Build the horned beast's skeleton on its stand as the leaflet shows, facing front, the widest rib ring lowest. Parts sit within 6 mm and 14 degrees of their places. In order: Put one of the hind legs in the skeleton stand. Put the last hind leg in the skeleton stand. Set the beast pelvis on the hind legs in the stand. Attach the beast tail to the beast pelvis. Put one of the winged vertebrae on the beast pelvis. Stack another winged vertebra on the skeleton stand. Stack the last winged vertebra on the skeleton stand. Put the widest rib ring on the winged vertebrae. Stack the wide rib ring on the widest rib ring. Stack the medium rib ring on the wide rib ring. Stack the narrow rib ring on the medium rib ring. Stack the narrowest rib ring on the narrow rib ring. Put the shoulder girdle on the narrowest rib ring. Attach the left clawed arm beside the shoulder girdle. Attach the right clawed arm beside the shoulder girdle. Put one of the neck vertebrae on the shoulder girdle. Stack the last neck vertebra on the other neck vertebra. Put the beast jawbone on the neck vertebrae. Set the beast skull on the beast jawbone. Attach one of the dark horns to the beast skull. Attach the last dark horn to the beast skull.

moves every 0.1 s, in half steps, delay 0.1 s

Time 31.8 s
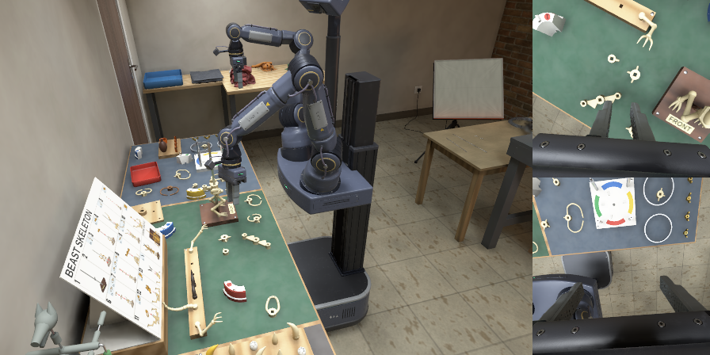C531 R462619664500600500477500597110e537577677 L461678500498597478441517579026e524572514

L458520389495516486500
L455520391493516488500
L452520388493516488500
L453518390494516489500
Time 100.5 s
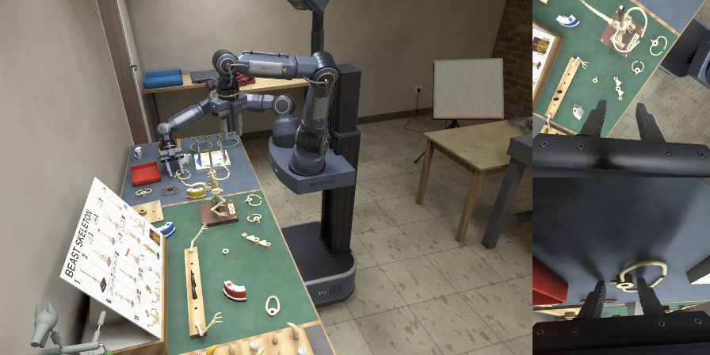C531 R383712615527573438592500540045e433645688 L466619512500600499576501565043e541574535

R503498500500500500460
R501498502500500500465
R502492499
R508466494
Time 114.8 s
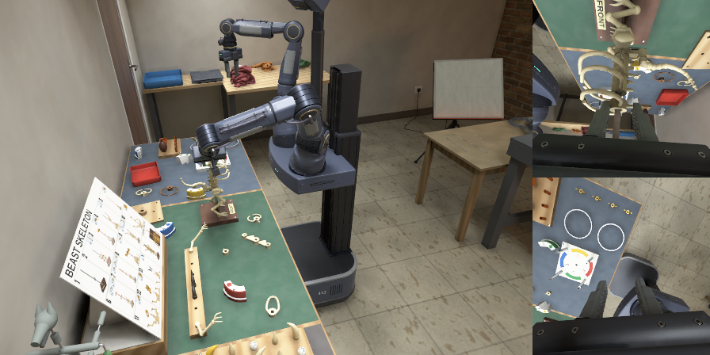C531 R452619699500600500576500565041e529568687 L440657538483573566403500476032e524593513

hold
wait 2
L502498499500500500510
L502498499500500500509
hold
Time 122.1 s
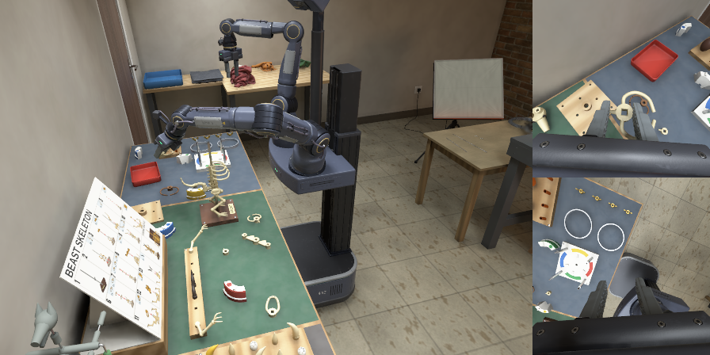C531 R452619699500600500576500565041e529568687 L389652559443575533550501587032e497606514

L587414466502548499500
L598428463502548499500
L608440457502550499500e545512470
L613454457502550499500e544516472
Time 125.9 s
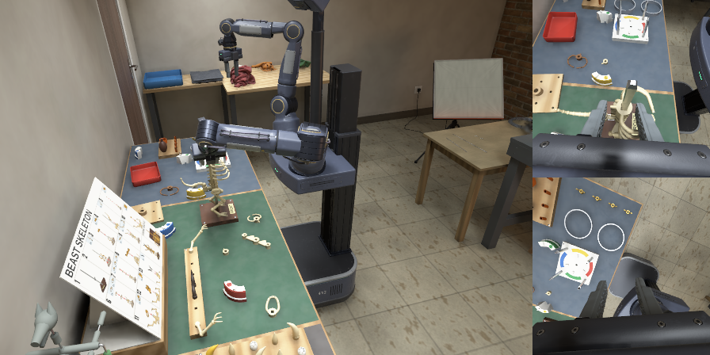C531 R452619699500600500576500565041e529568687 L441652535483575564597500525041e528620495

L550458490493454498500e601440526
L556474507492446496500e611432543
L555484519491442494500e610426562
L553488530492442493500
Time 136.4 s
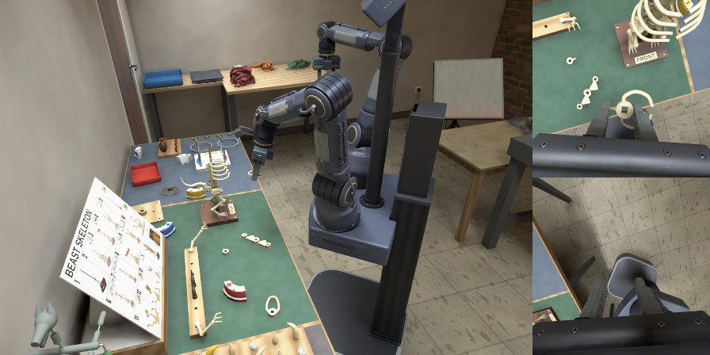C531 R559619634500600500600500501041e610568575 L482660519475597504515500599032e533570457

L497432492498538501500
L493408490500550500500
L479408489500554500500
L460422500500556500500e476520488
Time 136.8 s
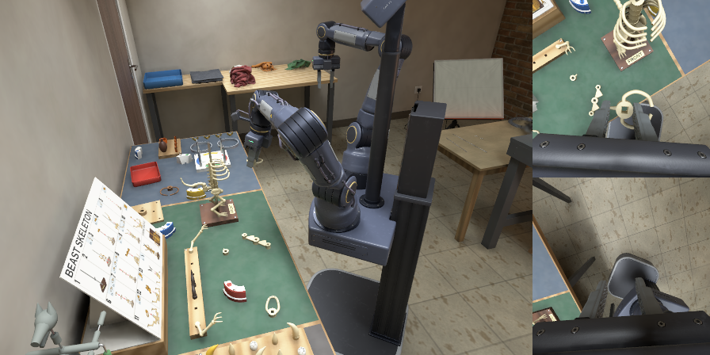C531 R559619634500600500600500501041e610568575 L480644517476597511544500590032e516585437

L431444525500558500500e474496525
L410458544498556501500e442502547
L403464551500556503500e409524552
L404468556501554502500e394540559
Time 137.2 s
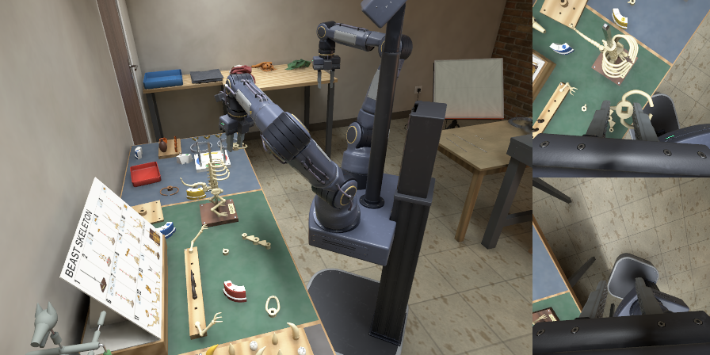C531 R559619634500600501600500501041e610568575 L463633523484597519577500563032e507588440

L405472560500554500500e393548574
L419484555500548503500e414546576
L439500542500536503500
L464510525501522502500
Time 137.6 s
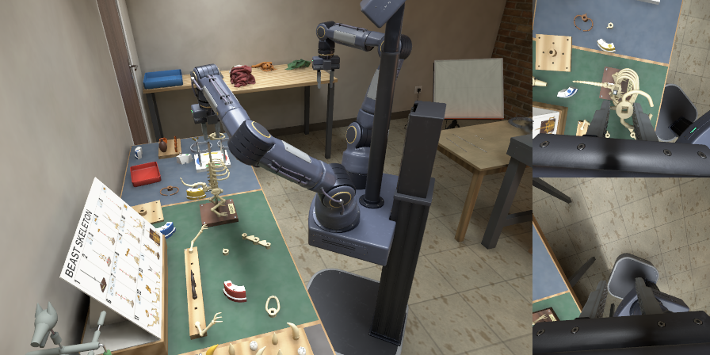C531 R559619634500600500600500501041e610568575 L444628535492597524596500530032e485598454

L486508511501510502500
hold
hold
L502498499500500500500
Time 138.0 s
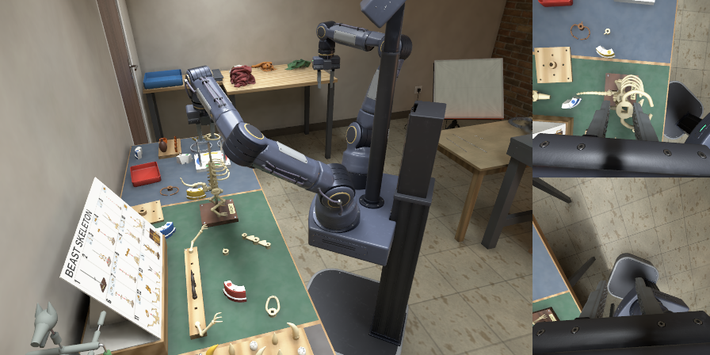C531 R559619634500600501600500501041e610568575 L441630537493597525597501523032e480601459

hold
L500500500
L500504500501502502500
L498508501
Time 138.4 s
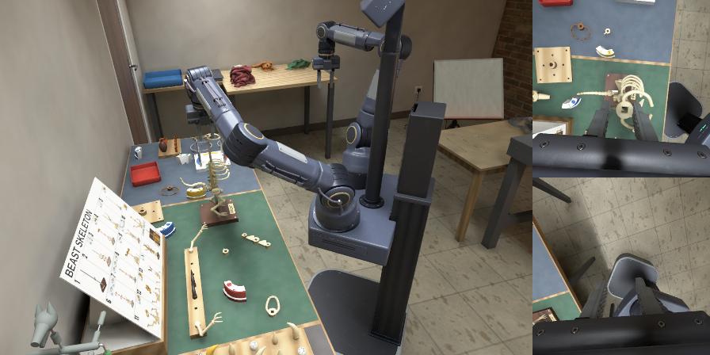C531 R559619634500600500600500501041e610568575 L440630537494597525597501522032e480601459

L500514500
L502524499
L502534499
L500546500
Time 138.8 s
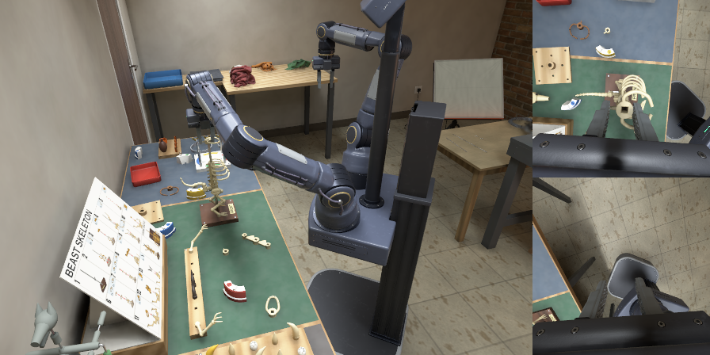C531 R559619634500600500600500501041e610568575 L440634537493597525598501522032e480602458

L500562500e487526483
L500568500
L500560500500500500500
L500548500
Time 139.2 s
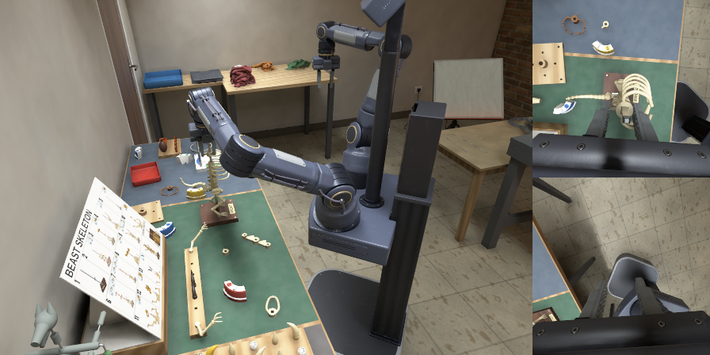C531 R559619634500600500600500501041e610568575 L440648537493597525598501522032e478606454

L500526500
L500508500
hold
hold
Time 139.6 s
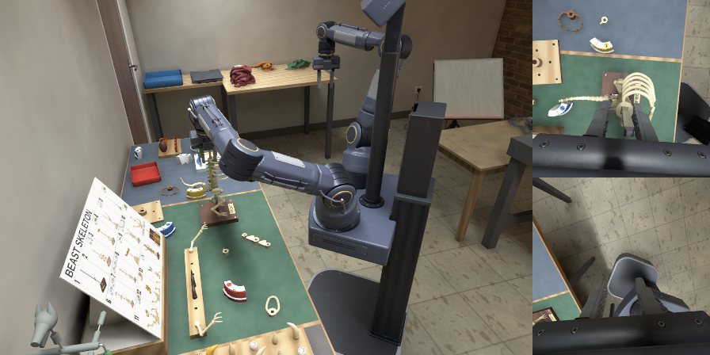C531 R559619634500600500600500501041e610568575 L440653537494597525598501522032e477608453

L500500500500500500510
L500500500500500500509
hold
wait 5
L503492498
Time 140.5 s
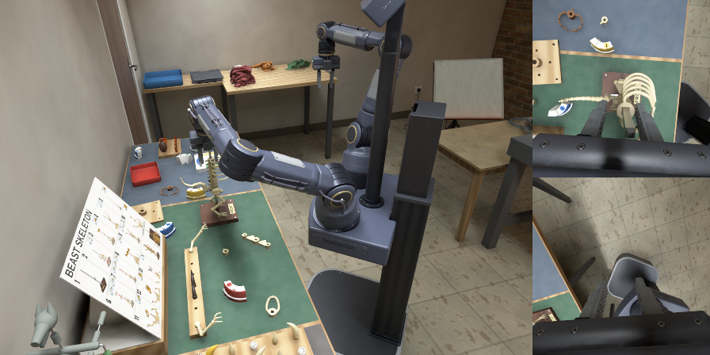C531 R559619634500600500600500501041e610568575 L440653538494597525598500522041e477609453

L505480494
L511470484498498501500
L529466465494492499500e525478481
L550480447489482496496e539470468
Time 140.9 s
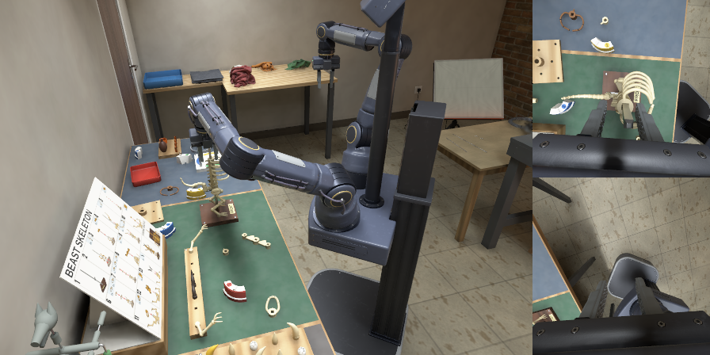C531 R559619634500600500600500501041e610568575 L440650536493597525598501522041e479607452

L566516432482472493500e548466461
L573550424478466491500e550468460
L565574427477464490500e540478470
L558586431477462487500e527488479
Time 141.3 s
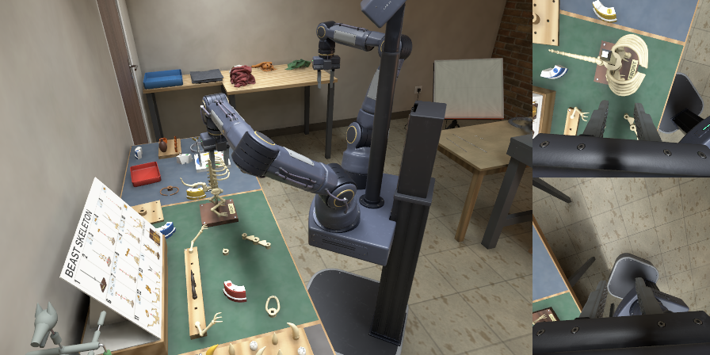C531 R559619634500600500600500501041e610568575 L453653522494599512591501540037e489600444

L555592433478460484500e513496485
L553594434479460483500e504504489
L551592438481464482500e497514490
L551596441482466483500e489524489
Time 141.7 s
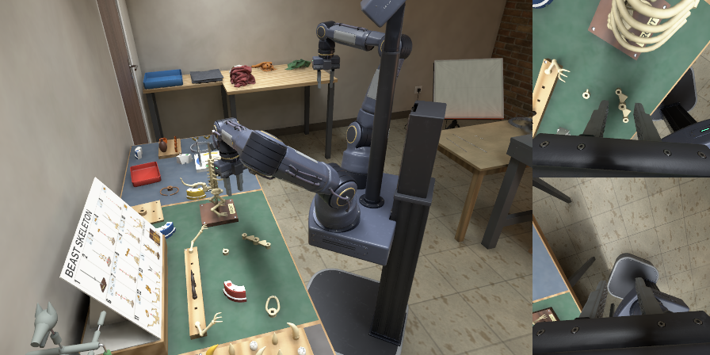C531 R559619634500600500600500501041e610568575 L465673507504600495576500566037e493598440

L548598448485468484500e482532486
L542590456489474486500e479536489
L531576469493484490500e480534490
L518550484498492497500e485526494
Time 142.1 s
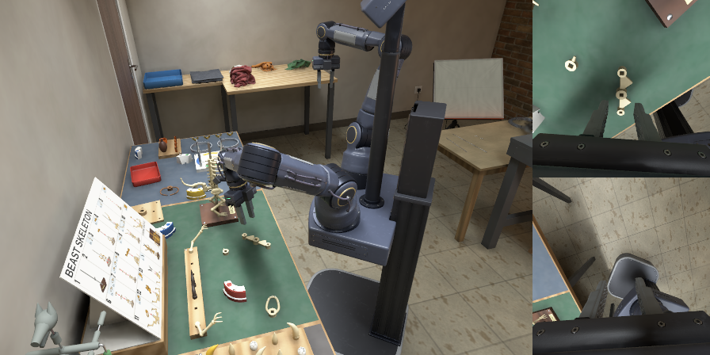C531 R559619634500600500600500501041e610568575 L475694496519597486558501582037e489605437

L509524496
hold
hold
hold
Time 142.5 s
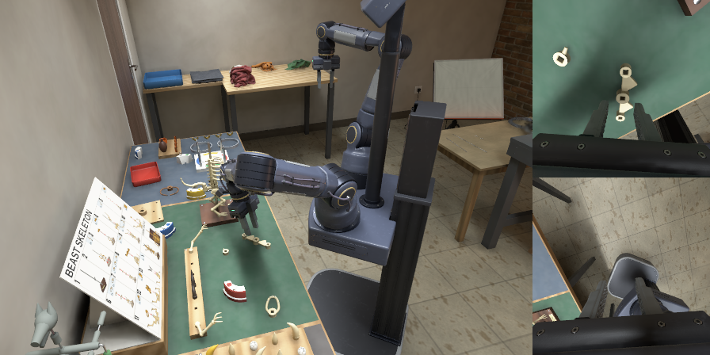C531 R559619634500600500600500501041e610568575 L478701494521597486555501584037e487609436

L502498499
L502500499
L506516498
L512538496500500497500
L514548495
L514548495
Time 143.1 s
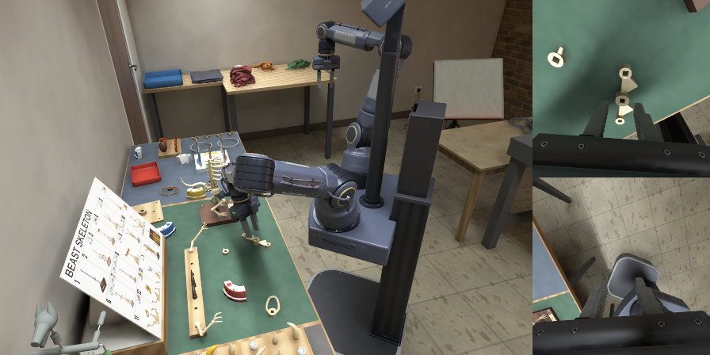C531 R559619634500600500600500501041e610568575 L479705493522597486555500584037e486611436

L509532496
L505514496501500502464e496514495
hold
L503500500
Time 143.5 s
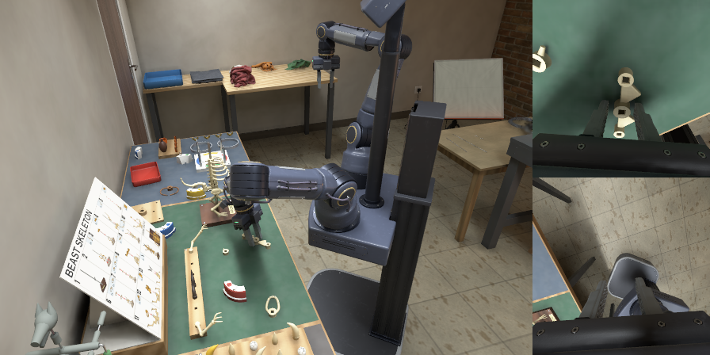C531 R559619634500600500600500501041e610568575 L480713492522597486555500584037e483615436

hold
hold
hold
L502496499
L501470502500496500500
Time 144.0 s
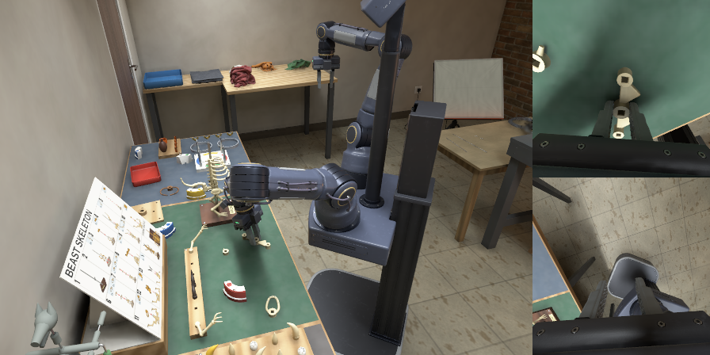C531 R559619634500600500600500501041e610568575 L480713492522597486555500584022e483616436

L502438506500488500500
L501418517500472500500e534448502
L500408530500452500500e538446506
L500406536500442500500e540444510
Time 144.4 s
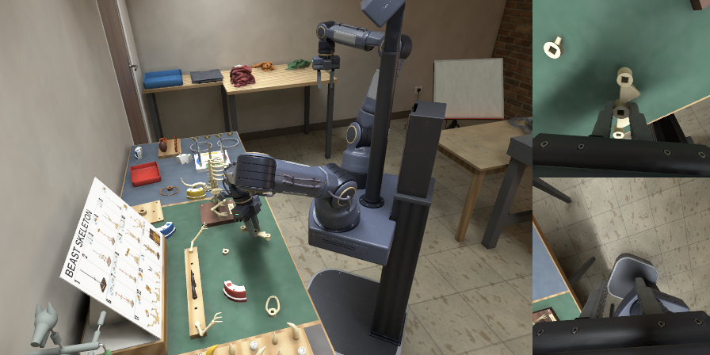C531 R559619634500600501600500501041e610568575 L480702494523597489546500589022e488607436

L498410537500442500500e540446512
L496410538500442500500e542448516
L495412536502444499500
L494414535502442499500
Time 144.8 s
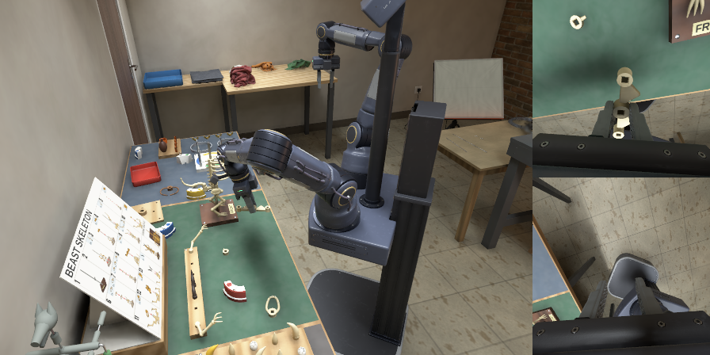C531 R559619634501600501600499501041e610568575 L479681502525597499503500600022e498595438

L492416536500442500500
L486418538500442500500e537462522
L484422538500444500500e530470520
L476424538501442502500e524474522
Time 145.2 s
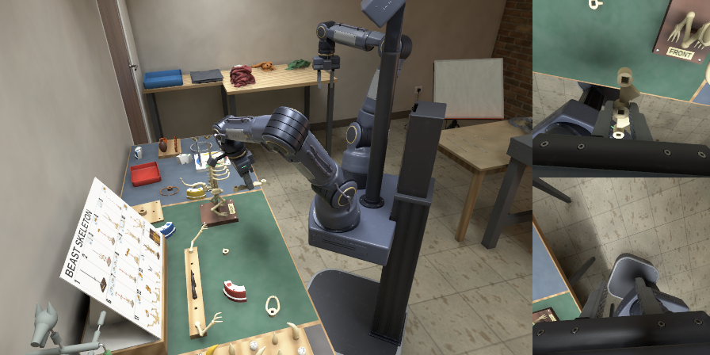C531 R559619634500600500600500501041e610568575 L477663511523597510460500592022e508585443

L471430537501442502500e515482519
L465434537500442500500
L459436539500442500500
L455440540500442500500
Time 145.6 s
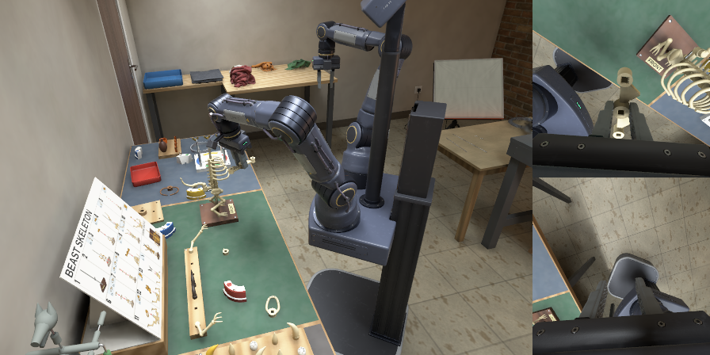C531 R559619634500600501600500501041e610568575 L471647519516597519424500565022e511580448

L449446539501440502500
L442452539501440502500
L436456539501442502500e456514528
L432460539500442500500
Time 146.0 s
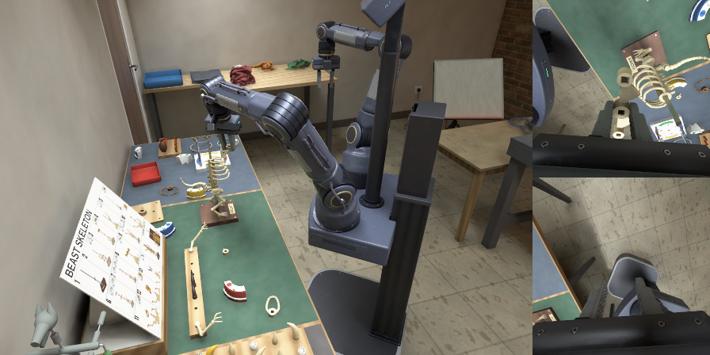C531 R559619634500600501600500501041e610568575 L459635528506597525403500526022e506581453

L431468538500442500500
L443484534501452502500
L461502522501466502500
L480508510500482503500
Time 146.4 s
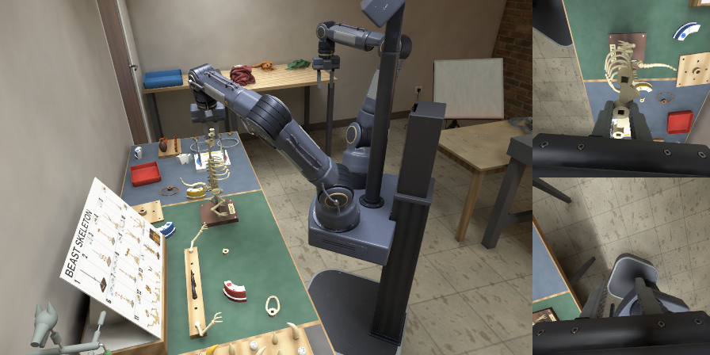C531 R559619634500600501600500501041e610568575 L444629536496597525401500485022e496584462

hold
hold
hold
L500502497502500499500
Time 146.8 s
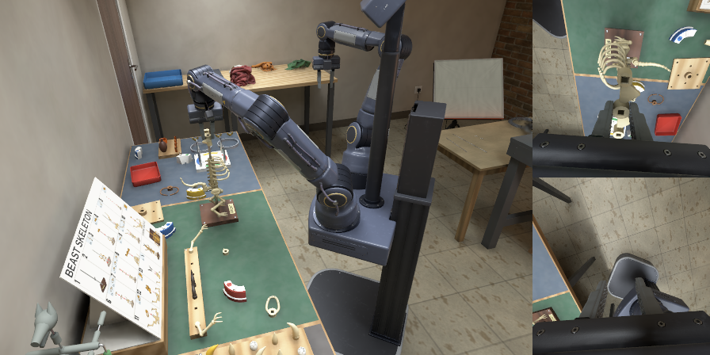C531 R559619634500600500600500501041e610568575 L442630538493597525403499477022e495584463

L498506497
L498510497
L502516499
L504524499
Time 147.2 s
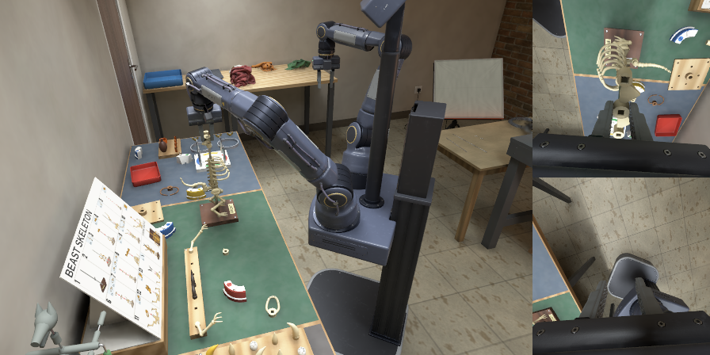C531 R559619634500600500600500501041e610568575 L441632537494597525403500477022e495585463

L502532499
L502544499e491510489
L502556499
L502554499
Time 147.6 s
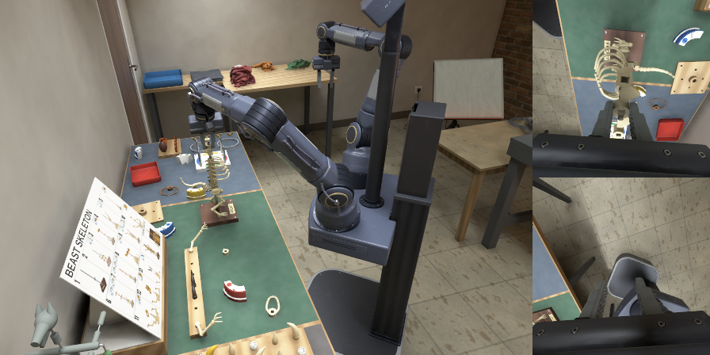C531 R559619634500600500600500501041e610568575 L441641538494597525403500477022e494586462

L502544499
L502526499
L502510499
hold
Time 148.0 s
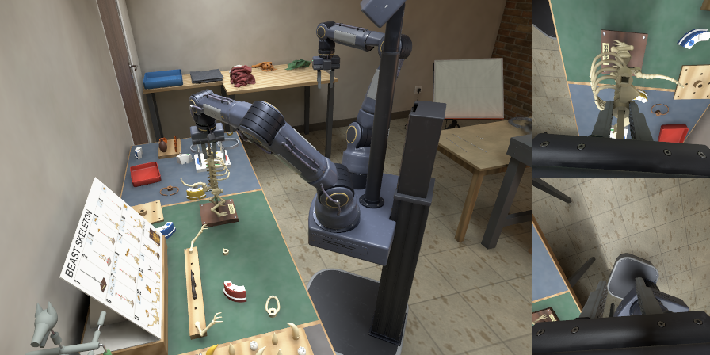C531 R559619634500600500600500501041e610568575 L441649538494597525403500477022e493587461

hold
L502498499500500500510
L502498499500500500509
hold
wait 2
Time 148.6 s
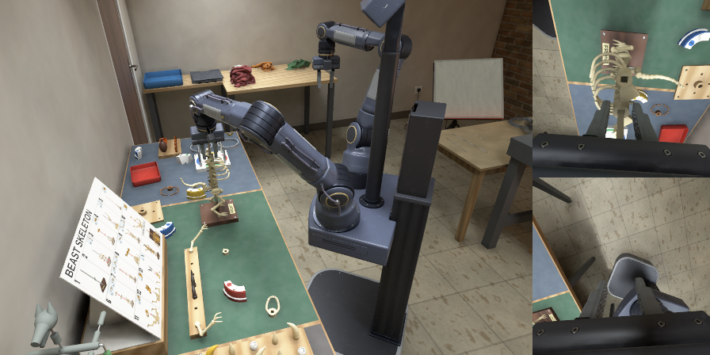C531 R559619634500600500600500501041e610568575 L441649538494597525403500477031e493587461

L502486496
L504470489
L504452472497500500500
L499444453492502499496
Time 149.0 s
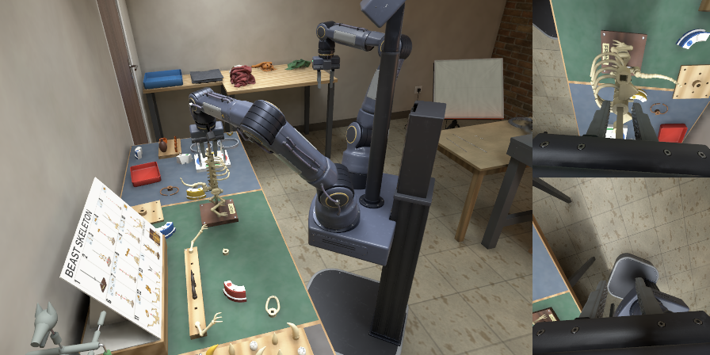C531 R559619634500600500600500501041e610568575 L441646537494597525403500477031e494586460

L487468424485504497500e509498488
L479504400476506495500e499506483
L477542401476508495500
L483570412480510497500
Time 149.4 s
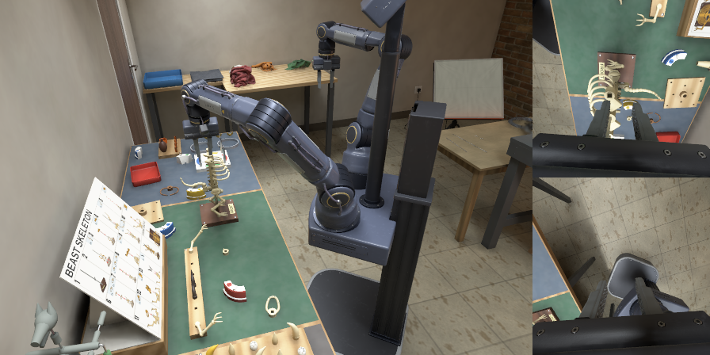C531 R559619634500600500600500501041e610568575 L439640521496599515402499480029e497585457

L484588424486510501500
L484592429488510501500
L481592432488508501500e486524478
L478592431487508503500e481528479
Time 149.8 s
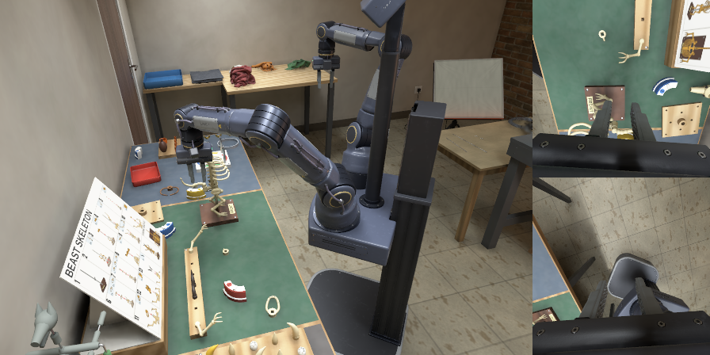C531 R559619634500600500600500501041e610568575 L434658504498600503401498487027e496587453

L478592431488510504500e480528480
L477586434488510504500e479528483
L480588437488508504500e476532485
L483590448490506503500e473534488
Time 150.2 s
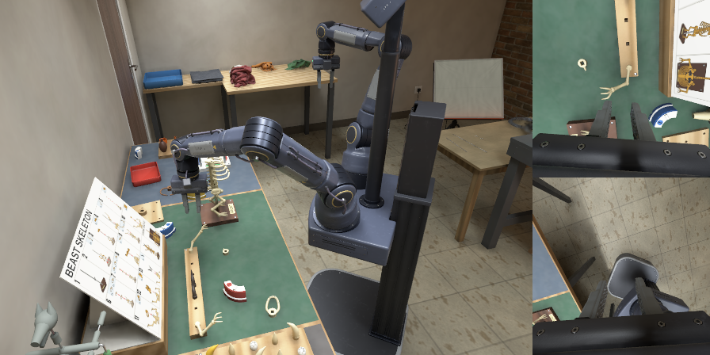C531 R559619634500600500600500501041e610568575 L429678489496600494400495495027e491594449

L488576464494504502500e476532491
L494556479
L498530491
hold
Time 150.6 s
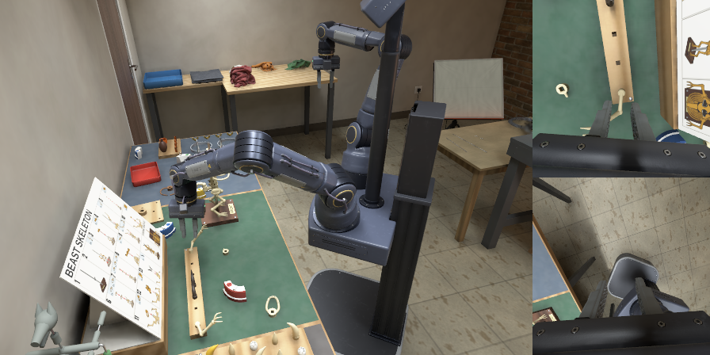C531 R559619634500600500600500501041e610568575 L426695480494599489400494498027e486601447

L501498502
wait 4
L503498500
hold
hold
L502522499498500501500
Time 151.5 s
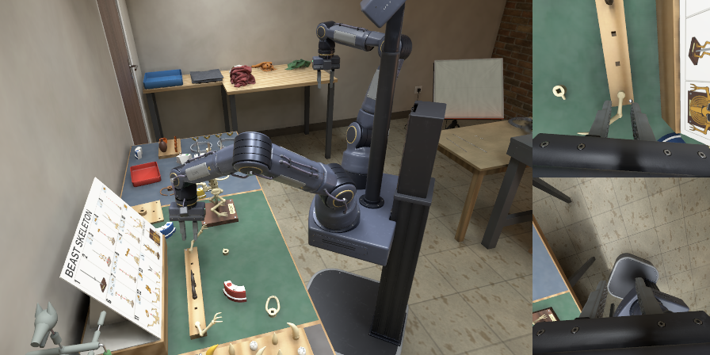C531 R559619634500600500600500501041e610568575 L426696480494599489400494498027e486601447

L501546494497500502500
L500552493
L498544494
L499530496
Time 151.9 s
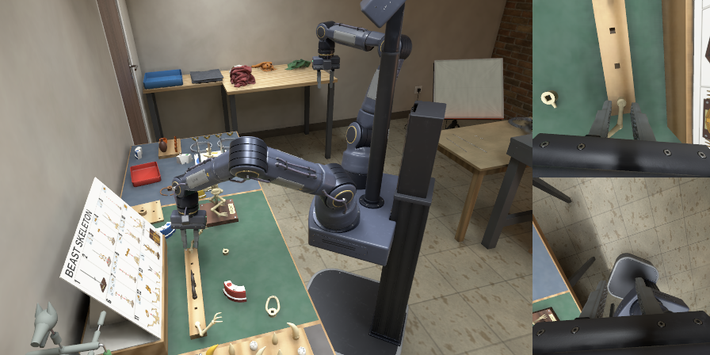C531 R559619634500600500600500501041e610568575 L425706479493599488400493498027e483604447

L500512497500500500473
L502502499
hold
hold
